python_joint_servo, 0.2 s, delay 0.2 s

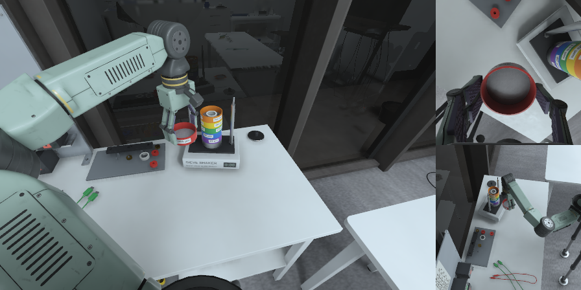R joints -53 112 77 98 65 99 92, 701 -8 1008, -1 0 -100, 61 -79 -1, 80. Torso joints 619. Base. Head -12 42. Camera 238 -17 1356, 73 -15 -67, -21 -98 0
arm.servo_j([-0.922, 1.963, 1.337, 1.715, 1.136, 1.735, 1.608])
arm.gripper.move(0.080)
torso.move(0.619)
base.move(0.000, 0.000, 0.000)
head.move(-0.210, 0.732)

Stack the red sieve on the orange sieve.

arm.servo_j([-0.615, 1.988, 1.434, 1.361, 1.183, 1.779, 1.666])
arm.gripper.move(0.074)
